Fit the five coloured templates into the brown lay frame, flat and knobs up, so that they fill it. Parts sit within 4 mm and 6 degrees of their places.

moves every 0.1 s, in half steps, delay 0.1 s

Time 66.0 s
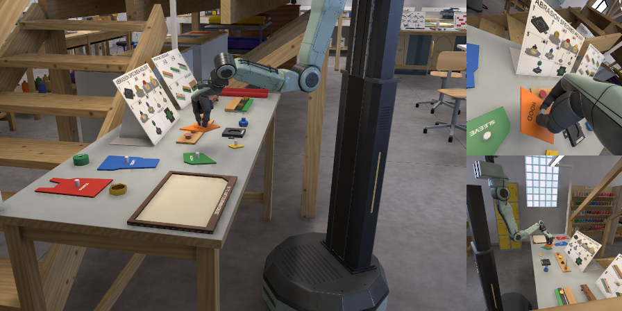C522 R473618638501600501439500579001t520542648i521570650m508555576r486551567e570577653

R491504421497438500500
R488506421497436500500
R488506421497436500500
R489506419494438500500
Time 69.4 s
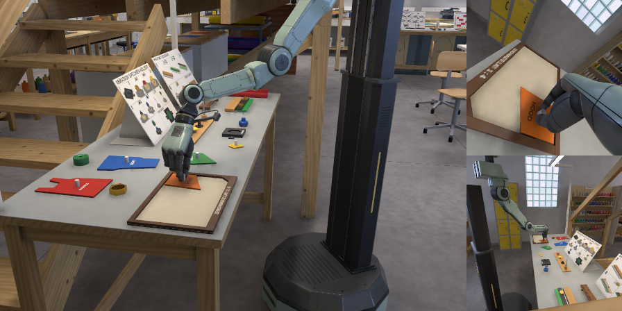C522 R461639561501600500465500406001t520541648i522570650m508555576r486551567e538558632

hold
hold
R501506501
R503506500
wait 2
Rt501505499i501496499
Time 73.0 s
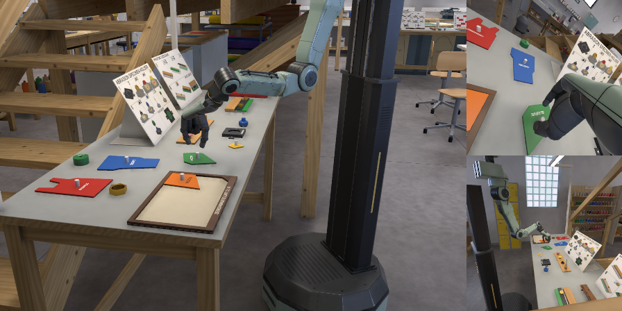C522 R468626605500600499415500553024t520526648i519586650m508552589r487548580e565575643

R505514527501534499500
R502526516501518499500
R501528507501508499500
R500520503
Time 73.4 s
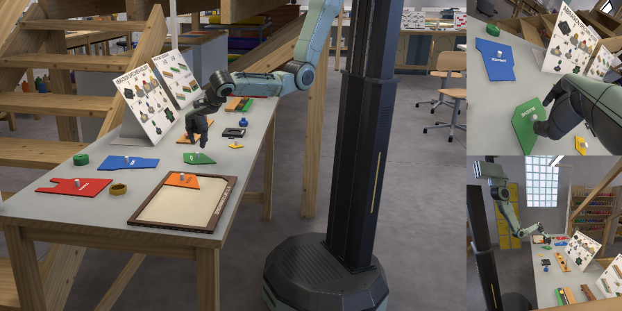C522 R469629613500600500437500577024t520526648i519586650m508552589r487548580e563573642

R500510500
hold
R500500500
hold
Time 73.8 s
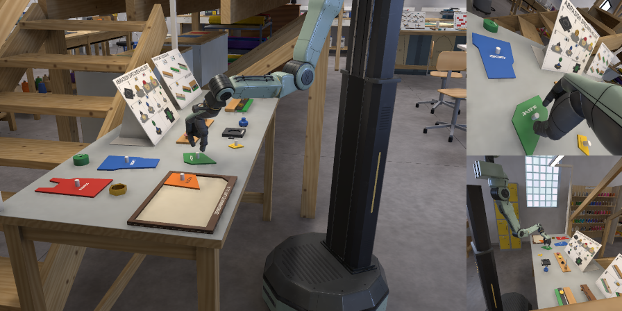C522 R469632613500600500438500578024t520526648i519586650m508552589r487548580e562573642

hold
R500512500t499502500i500498500
R500524500501500501500t500506500i501494500
R497530500t500509500i501491500
R497532500t500511500i501489500
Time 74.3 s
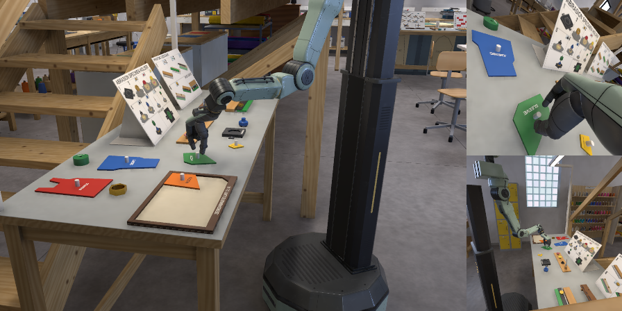C522 R469635614500600501438500578021t519528648i520584650m508552589r487548580e562573642

R500524500t500510500i501489500
R500512500t500509500i501491500
R500504500t500502499i500497499r500500499
Rt500505498i501495498m500500497r500500497
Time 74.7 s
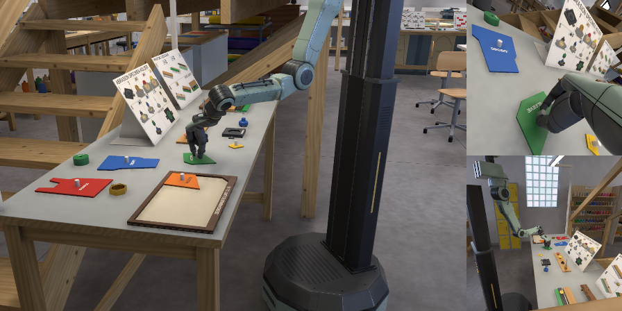C522 R469640614500600501438499578002t520540649i521571650m508552589r487548580e561573641

Rt501507497i501492497m500500496r500500496
R500500500i501493498
Rt501507498i501493498m500500496r500500497
Rm500500496r500500497
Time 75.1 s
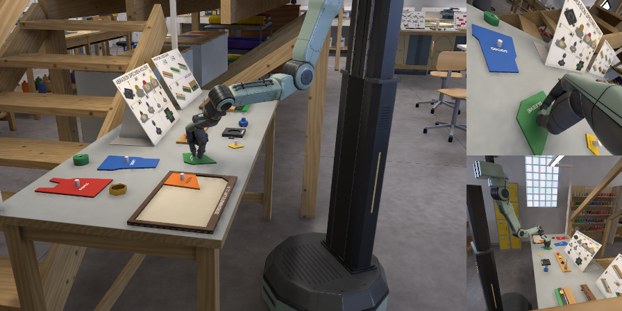C522 R469640614500600501438499578001t520541648i522570649m508552585r487548576e562573641

Rm500500496r500500497
Rm500500496r500501497
Rm500500496r500501497
hold
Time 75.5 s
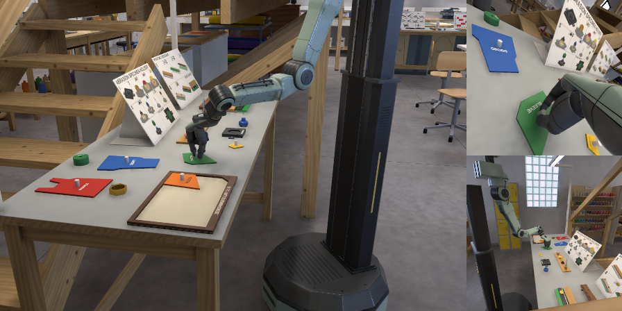C522 R469640614500600501437499578001t520541648i522570649m508553580r487549572e562573641

R500494500m500501497r500501497
R500490500
R500482500
R500476500m500501499r500502499
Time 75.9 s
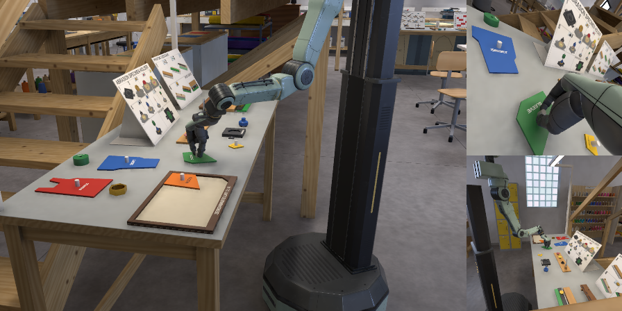C522 R469639614500600501438499578001t520541648i522570649m509554577r487550568e562573641

R500474500
R501480501
R500486500
R500492500
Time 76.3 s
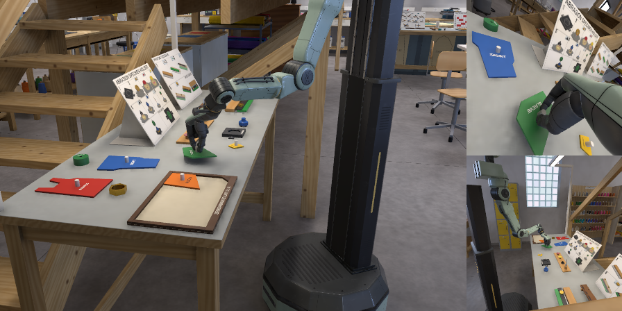C522 R469634614500600501437499578002t520541648i522570649m509555576r486552568e562573642

hold
hold
hold
R500492500
R500482500
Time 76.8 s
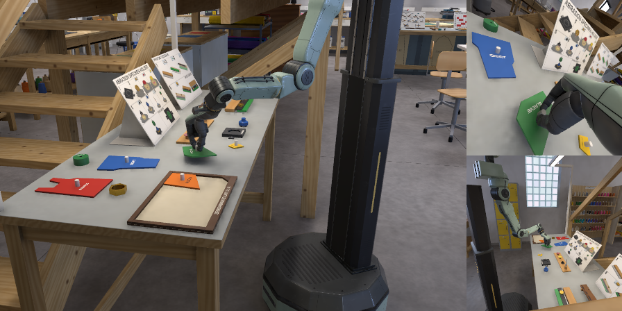C522 R469633614500600501437499578002t520541648i522570649m509555576r486552568e562573641

R501470496499494501500
R503466491500488500500
R505474483500478500500
R508490474500464500500
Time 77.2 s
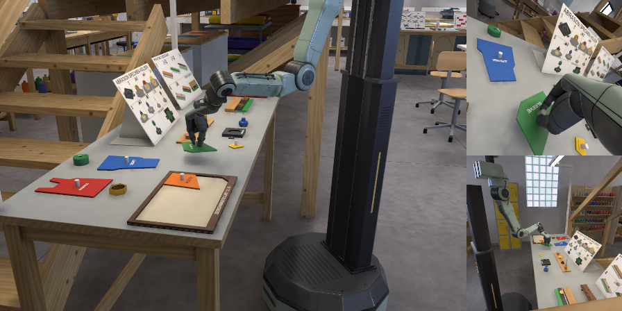C522 R469627613499600500434499575002t520541648i522570649m509555576r486552568e563574642

R511498466500452500500
R511498460499444501500
R509498456497440503500
R511500455499438501500
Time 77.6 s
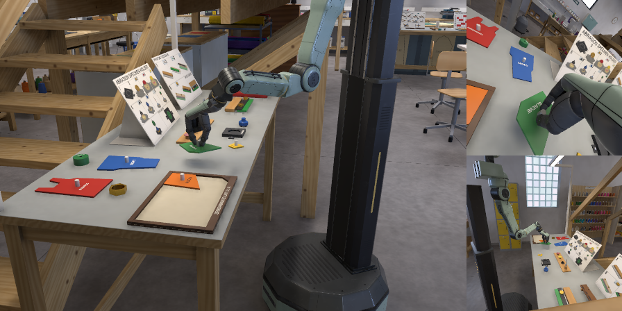C522 R471626605499600500412499548002t520541648i522570649m509555576r486552568e569576646

R511500455499436501500
R512500456497436503500
R512500456497438503500
R511498455499438501500
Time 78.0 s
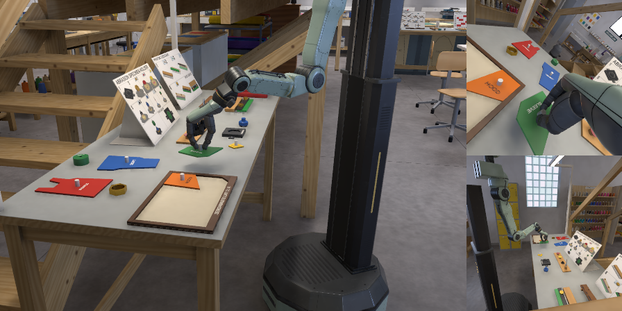C522 R474626595498600500400498502002t520541648i522570649m509555576r486552568e574578650

R511498455499438501500
R511500455499438501500
R511500455499438501500
R511500455499438501500
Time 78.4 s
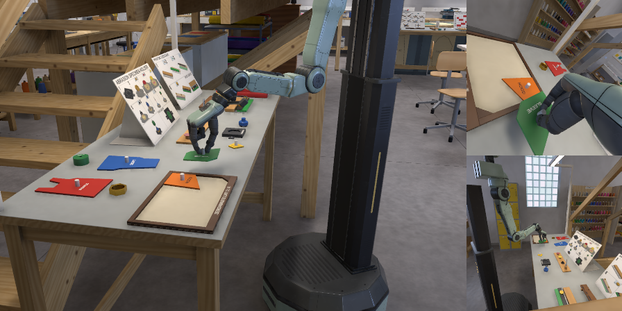C522 R476626586497600499408497461002t520541648i522570649m509555576r486552568e574578651

R511498455499438501500
R511500455499438501500
R511498455499438501500
R511498455499438501500
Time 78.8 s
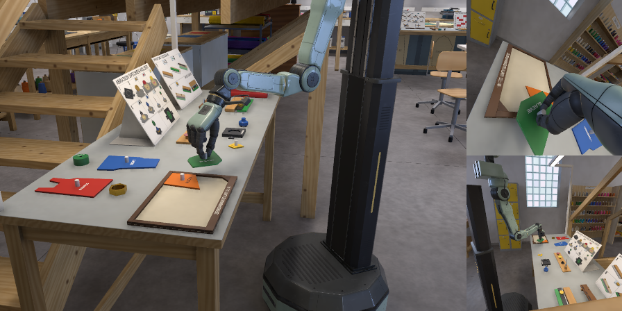C522 R479626576496600499436496423002t520541648i522570649m509555576r486552568e568576648

R511498455500438503500
R511500455501436501500
R511500455500438500500
R509498456500442500500
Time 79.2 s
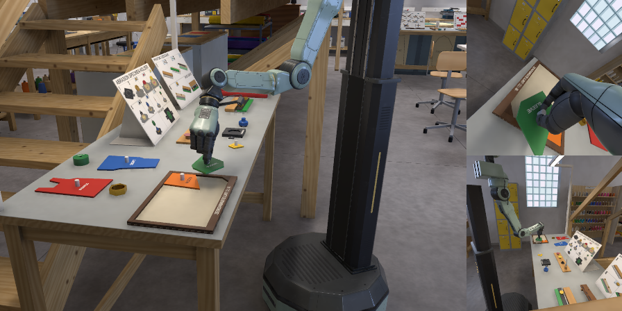C522 R481626565494600497485497401002t520541648i522570649m509555576r486552568e557572642

R508500463501448501500
R508508472501458501500
R507524482500474500500
R503538491500486500500
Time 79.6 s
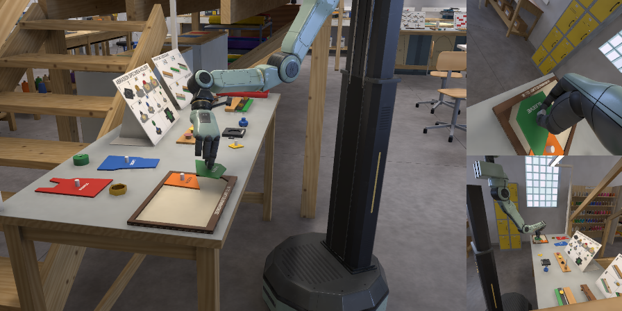C522 R483627556494600496524498403002t520541648i522570649m509555576r486552568e546564633

R501534496
R499520499t502507498
R501510501
hold
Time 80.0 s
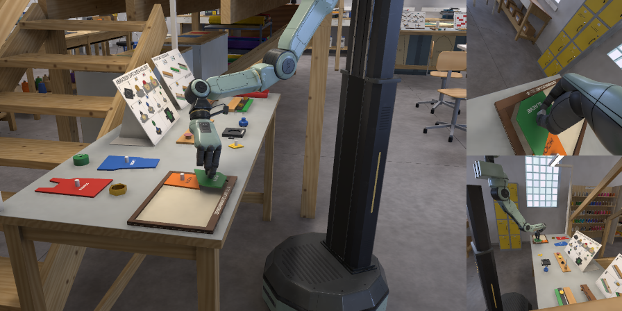C522 R484634555494600496530498405002t520541648i522570649m509555576r486552568e543561631

hold
hold
hold
R500506500500498500500
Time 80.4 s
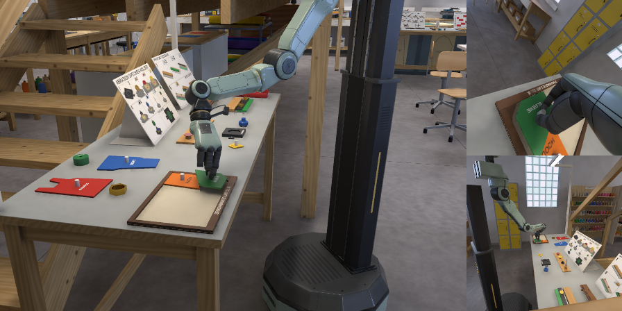C522 R484634555494600496530498405002t520541648i522570649m509555576r486552568e544561631

R500512500500498503500
R500514500500498503500
R500512500
R501508501
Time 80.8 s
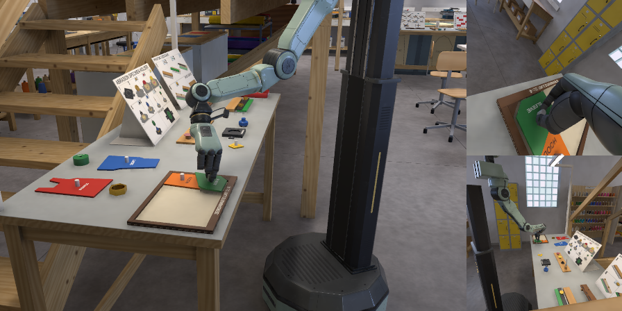C522 R484637555493600496532498405002t520541648i522570649m509555576r486552568e543561631

R504504504
R507502504
R509500506
R507500504
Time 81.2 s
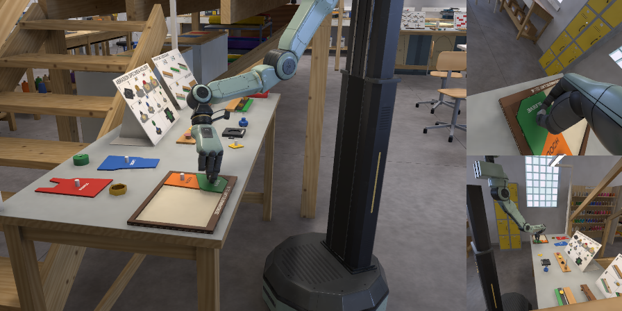C522 R485638556493600496532498405002t520541648i522570649m509555576r486552568e544562631

R504502504501500496500
R503504503501500493500
R499502501500500494500
R497502500501500496500
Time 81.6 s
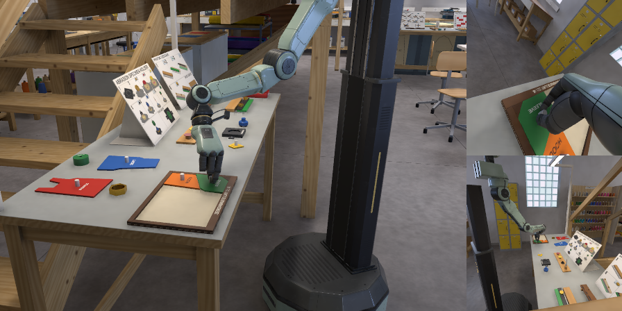C522 R485639556496600496531498405001t520542647i522570649m509555576r486552568e544562631

R497502500501500496500
R499500499
R499500499
hold
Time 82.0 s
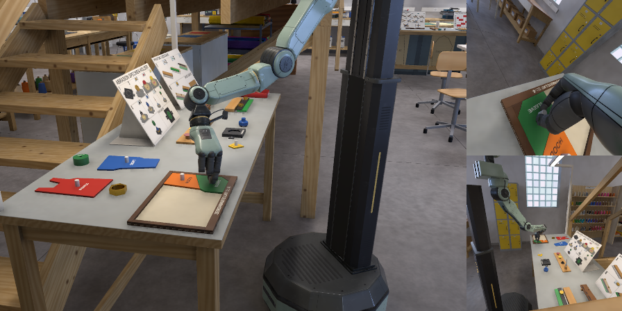C522 R485639556498600497531498405001t520542647i522570649m509555576r486552568e541560630

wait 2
Rt500503499i500497499
R500500500500498500500t499500500i500499500
Rt500499500i500501500
R500500500500500500500
Rt501499500i500501500
R500500500500502500500i500501500
